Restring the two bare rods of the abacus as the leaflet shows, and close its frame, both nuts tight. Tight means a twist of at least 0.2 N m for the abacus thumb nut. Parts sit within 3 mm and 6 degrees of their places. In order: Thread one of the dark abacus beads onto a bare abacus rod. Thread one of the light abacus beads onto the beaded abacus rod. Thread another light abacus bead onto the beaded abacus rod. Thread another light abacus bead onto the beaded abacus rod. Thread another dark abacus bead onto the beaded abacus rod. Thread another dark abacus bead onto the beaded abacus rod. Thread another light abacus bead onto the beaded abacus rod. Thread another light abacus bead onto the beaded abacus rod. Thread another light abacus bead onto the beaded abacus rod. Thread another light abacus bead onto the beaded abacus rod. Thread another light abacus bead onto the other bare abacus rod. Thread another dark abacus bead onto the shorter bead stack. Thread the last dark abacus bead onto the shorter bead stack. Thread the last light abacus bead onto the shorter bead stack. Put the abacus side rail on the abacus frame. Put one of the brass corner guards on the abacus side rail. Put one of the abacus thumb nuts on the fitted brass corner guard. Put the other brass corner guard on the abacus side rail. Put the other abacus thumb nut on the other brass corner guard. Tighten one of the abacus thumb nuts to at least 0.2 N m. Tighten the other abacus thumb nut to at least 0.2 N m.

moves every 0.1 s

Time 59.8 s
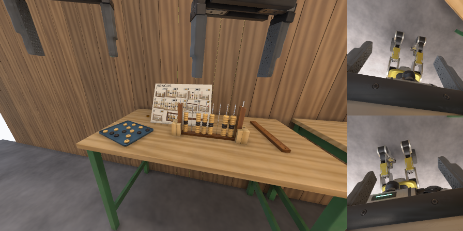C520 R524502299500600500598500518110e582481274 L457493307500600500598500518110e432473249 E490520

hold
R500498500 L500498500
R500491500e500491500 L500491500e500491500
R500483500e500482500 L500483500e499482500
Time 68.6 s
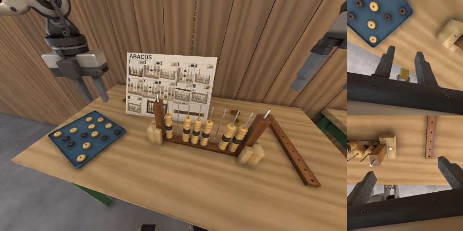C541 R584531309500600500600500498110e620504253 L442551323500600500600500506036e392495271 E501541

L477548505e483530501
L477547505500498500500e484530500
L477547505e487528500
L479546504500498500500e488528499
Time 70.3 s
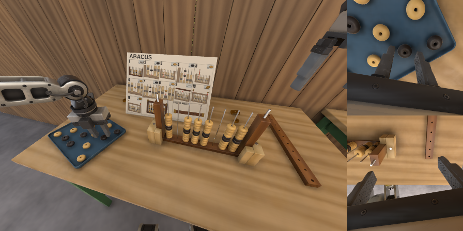C541 R584531309500600500600500498110e620504253 L426595327500600500599500511036e383520273 E501541

L500512500
L500507500
hold
hold
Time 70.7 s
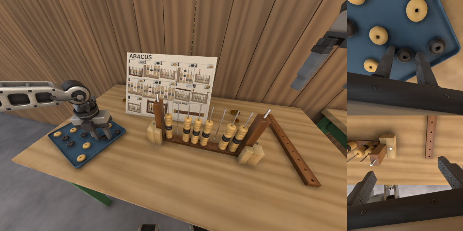C541 R584531309500600500600500498110e620504253 L426598327500600500599500511036e383521274 E501541

L500500500500500500481
hold
hold
hold
L501498500
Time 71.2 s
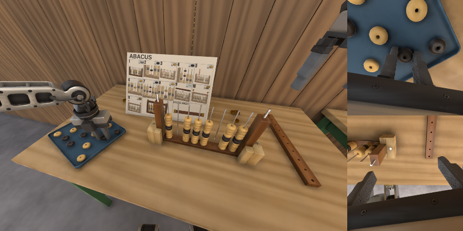C541 R584531309500600500600500498110e620504253 L426598327500600500599500511025e383521274 E501541

L502486500
L506472500500499500500
L517463499500496500500
L529461499500493501500
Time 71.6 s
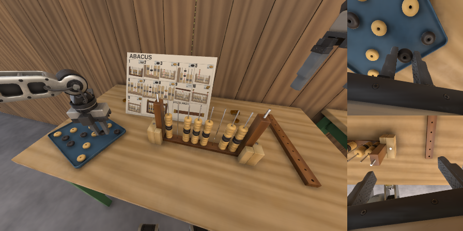C541 R584531309500600500600500498110e621504253 L430588327500600500599500514025e384518273 E501541

L536461499500492501500e516478514
L538462499500492500500e519477515
L538462499500492499500e521477514
L537462499499491499500
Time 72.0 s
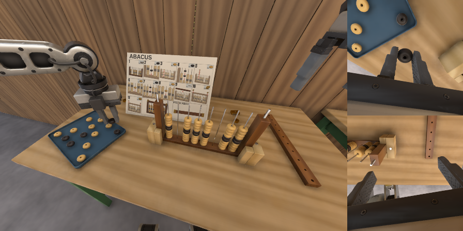C541 R584531309500600500600500498110e620504253 L446572326500600500597500525025e392508279 E501541

L537461499499491500500
L538462499500492500500
L538463499500492500500
L538463499500492500500
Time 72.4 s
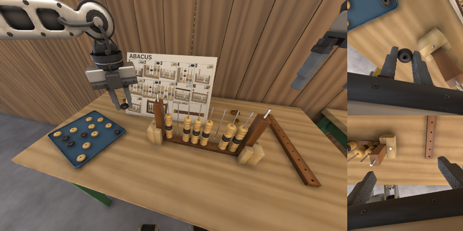C541 R584531309500600500600500498110e620504253 L460557326500600500593501536025e403499285 E501541

L539465499500491500500e533477508
L542469499500491500500e536478507
L547480499500490500500e539483509
L551492499500489499500e542489511
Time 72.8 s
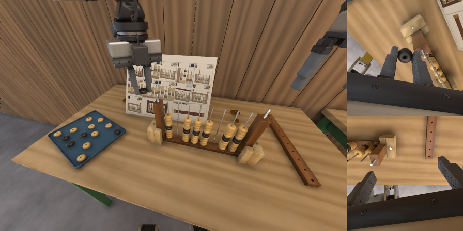C541 R584531309500600500600500498110e620504253 L480542325499600499586501550025e419490289 E501541

L552500499501489499500
L549504498501489500500
L538507499500491500500
L526509499500494499500
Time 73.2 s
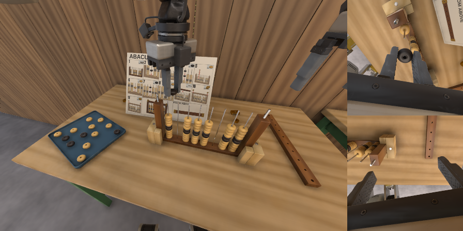C541 R584531309500600500600500498110e620504253 L501543324499600500577501563025e436489293 E501541

L513507500
hold
hold
hold
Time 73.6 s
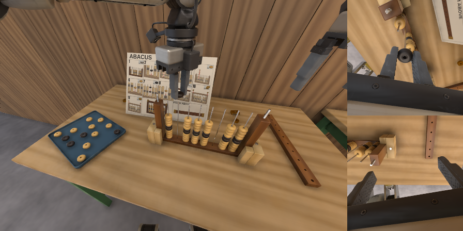C541 R584531309500600500600500498110e620504253 L504545324500600500576500565025e439490294 E501541

L499508500
L499515501
L499517501
L500515500
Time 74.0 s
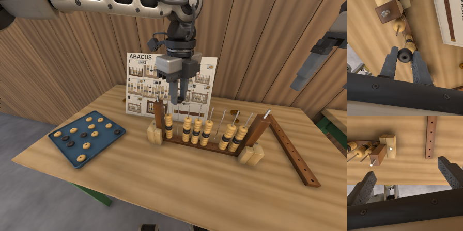C541 R584531309500600500600500498110e620504253 L504551325500600500576500565025e438492295 E501541

L500517500e501503502
L500519500
L500519500
L500518500
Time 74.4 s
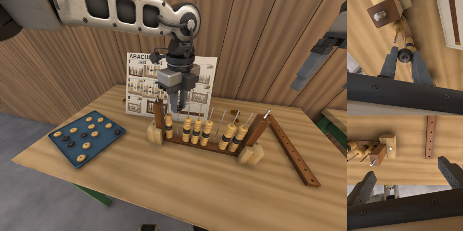C541 R584531309500600500600500498110e620504253 L504559325500600500576500565025e438494296 E501541

L500511500
hold
hold
hold
L500500500500500500515
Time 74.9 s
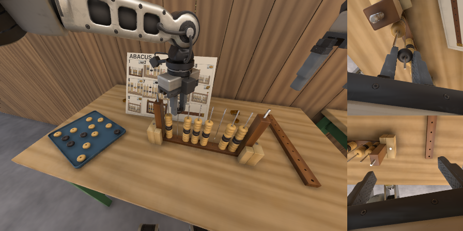C541 R584531309500600500600500498110e620504253 L504561325500600500576500565025e438495297 E501541

L500500500500500500510
hold
hold
L500492500
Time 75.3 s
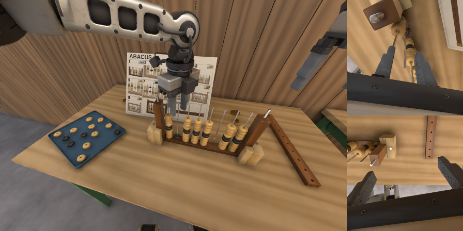C541 R584531309500600500600500498110e620504253 L504560325500600500576500565035e438495297 E501541

L500477500
L495464500
L486458501
L471465502e479487488
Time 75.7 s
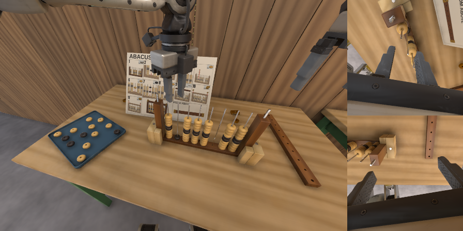C541 R584531309500600500600500498110e620504253 L500545325500600500576500565035e436490294 E501541

L457480504e466492487
L447494504
L445502504
L447510504
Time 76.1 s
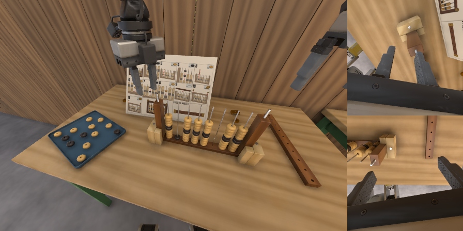C541 R584531309500600500600500498110e621504253 L478543327501600500576499565035e419490288 E501541

L450520504
L452528504500499501500e464515488
L453530503e467516487
L454530503e469518486
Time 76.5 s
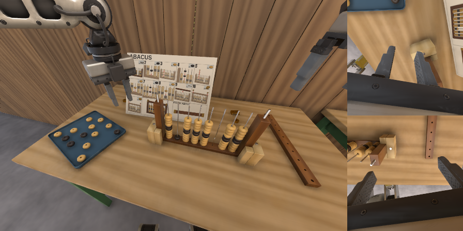C541 R584531309500600500600500498110e621504253 L459553328500600500576500566035e402497283 E501541

L454531504e471520486
L454532504e473520485
L455531503
L455531503
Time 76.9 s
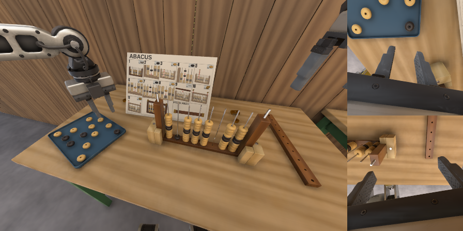C541 R584531309500600500600500498110e620504253 L437568330500600500576500566035e390506277 E501541

L454531503
L455531503
L457532503
L466531503
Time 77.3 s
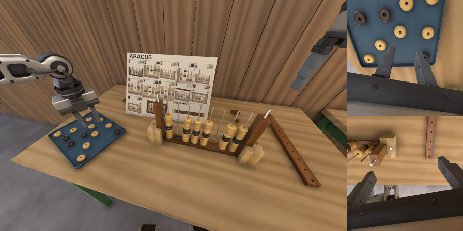C541 R584531309500600500600500498110e620504253 L418582331500600500575500566035e382515270 E501541

L480528502
L492520501
hold
L500501500
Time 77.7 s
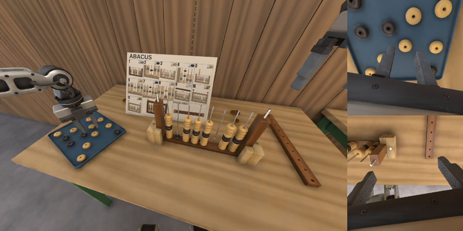C541 R584531309500600500600500498110e620504253 L414589331500600500575500566035e381518269 E501541

hold
hold
L500508500
L500516500
L500517500
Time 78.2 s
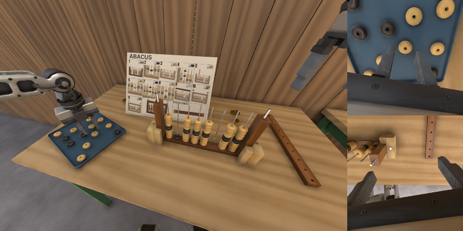C541 R584531309500600500600500498110e620504253 L415592331500600500575500566035e381519270 E501541

L500514500
L500513500
L500511500
L500507500
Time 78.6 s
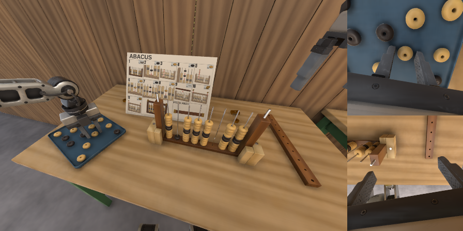C541 R584531309500600500600500498110e620504253 L415598331500600500575500566035e382521271 E501541

hold
hold
L500500500500500499482
hold
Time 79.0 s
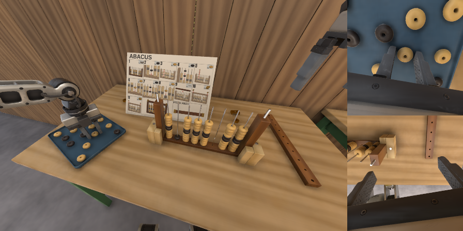C541 R584531309500600500600500498110e620504253 L415598331500600500575500566026e381522271 E501541

hold
hold
L500497500
L502486500
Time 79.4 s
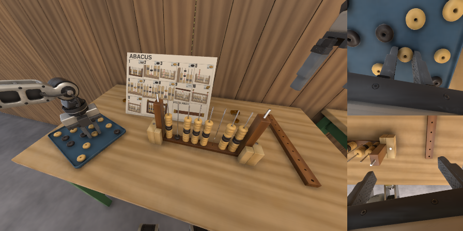C541 R584531309500600500600500498110e620504253 L415597331500600500575500566026e381521271 E501541

L507474500
L520467499
L532465498
L538466497
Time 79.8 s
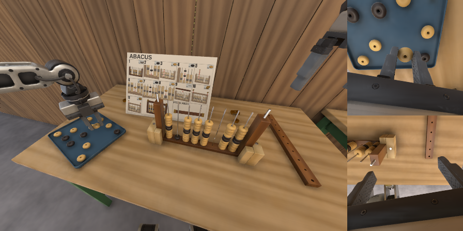C541 R584531309500600500600500498110e620504253 L424583331500600500575499566026e383517272 E501541

L540467497
L542468497
L542468497
L541468497e522478515
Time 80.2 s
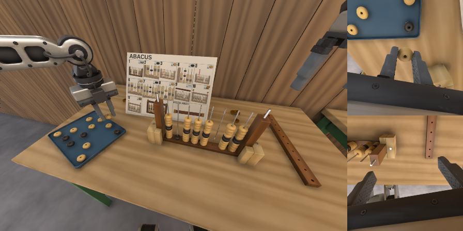C541 R584531309500600500600500498110e620504253 L442569329500600500575500566026e390510278 E501541

L541468497
L541468497
L541468497
L541468497
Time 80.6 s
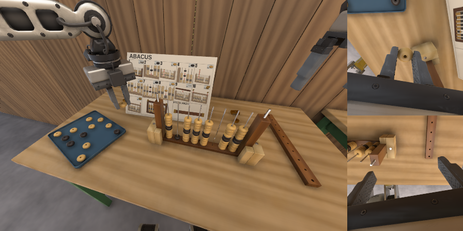C541 R584531309500600500600500498110e620504253 L460555328500600500575500566026e400501284 E501541

L542468496500501500500
L542470496e534479510
L543472497
L547482497
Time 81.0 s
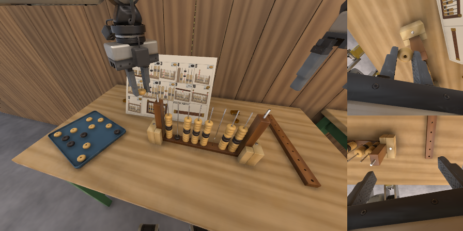C541 R584531309500600500600500498110e620504253 L479543326500600500576500565026e415493289 E501541

L550493496
L550500496
L547503496e540497508
L537507497e532499505
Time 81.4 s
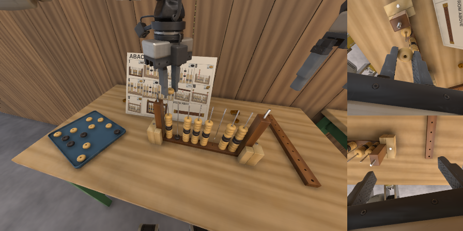C541 R584531309500600500600500498110e620504253 L499543325500600500576500565026e433491293 E501541

L525509499
L512506500
L503502500
hold
